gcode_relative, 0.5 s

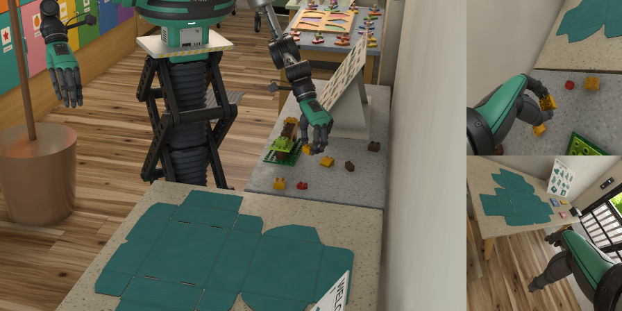R 330 -460 266, 0 0 -100, 100 0 0, 96, tips 15 -12 123, 21 106 124, 4 106 125, -13 107 122, -28 104 102. L 545 155 87, 2 -2 -100, -99 -10 -1, 26, tips 15 -24 125, 24 -64 126, 7 -64 126, -10 -40 59, -21 -40 53. Base. Camera 1891 -763 843, -81 40 -44, 44 90 2

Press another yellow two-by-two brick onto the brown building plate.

T2 G91 G1 X-110.9 Y14.0 Z29.9 A-0.5 B-0.2 C27.3 S10.9
T2 M100 (ring) 0.1 -0.9 -1.3
T2 M100 (little) -0.4 -1.0 -1.3
